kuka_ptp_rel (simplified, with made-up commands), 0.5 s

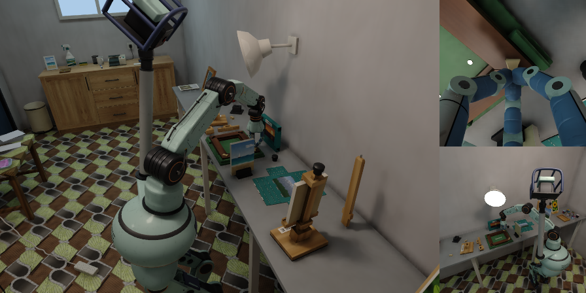R joints -35 45 69 -7 57 113, 496 360 867, 2 1 -100, 26 -97 0, 0, tips 0 -7 146, 6 2 146, -4 3 146. Torso joints 232. Base. Camera -102 -914 1655, 25 83 -49, 95 -31 -4

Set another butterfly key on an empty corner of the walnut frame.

PTP_REL {A1 -1.67, A2 -9.80, A3 17.76, A4 -5.97, A5 -28.42, A6 -11.58}
GRIP(23.4)
SET_thumb({thumb_x 0.0, thumb_y -19.3, thumb_z 6.1})
SET_index({index_x 22.4, index_y 13.5, index_z 10.1})
SET_middle({middle_x -23.6, middle_y 13.1, middle_z 10.4})
